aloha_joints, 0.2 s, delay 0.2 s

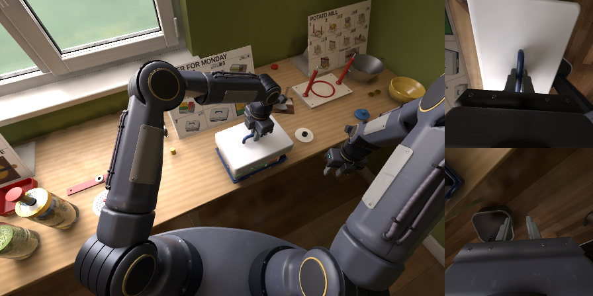R joints 3 37 -27 107 -4 31 -20, 419 -360 104, 0 0 -100, -1 -100 0, 32. L joints -16 67 27 70 -47 67 -2, 519 -75 156, 0 0 -100, -86 -51 0, 11. Torso joints 577. Base. Head 5 57. Camera 44 4 797, 54 5 -84, 9 -100 0
[-0.281, 1.167, 0.471, 1.216, -0.816, 1.167, -0.041, 0.10, 0.058, 0.651, -0.467, 1.859, -0.074, 0.535, -0.343, 0.29, 0.577, 0.000, 0.000, 0.000, 0.086, 0.996]

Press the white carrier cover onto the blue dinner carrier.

[-0.278, 1.173, 0.467, 1.222, -0.821, 1.157, -0.047, 0.00, 0.058, 0.652, -0.467, 1.859, -0.074, 0.535, -0.343, 0.29, 0.577, 0.000, 0.000, 0.000, 0.089, 0.995]
